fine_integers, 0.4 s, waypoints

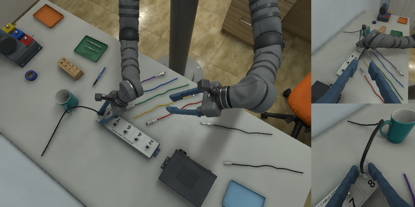R 687 -289 63, 35 -61 -71, -87 -50 -1, 27. L 651 30 292, 2 -80 -60, -99 8 -14, 30. Camera 869 40 897, -32 -11 -94, -18 98 -5
68725,-28879,6263,22508,-13067,9291,2735,65143,3009,29230,15558,-18117,9264,3039

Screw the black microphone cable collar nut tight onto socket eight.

68678,-28421,6220,28761,-1089,11841,2735,65138,2980,29229,15566,-18123,9257,3039
